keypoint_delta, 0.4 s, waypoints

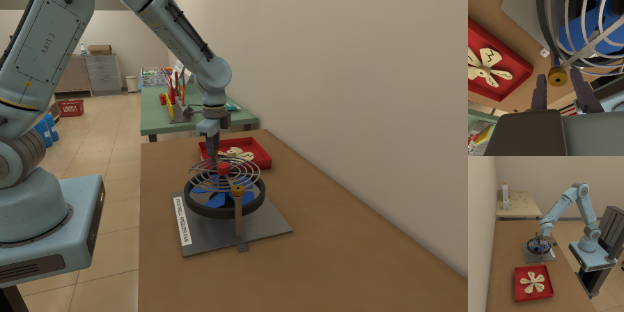R -56 288 705, 0 100 0, -31 0 -95, 35. Base. Camera 429, -1 41 91, 100 2 0

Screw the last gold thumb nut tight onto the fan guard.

R484500498450500490551500507 B500500500
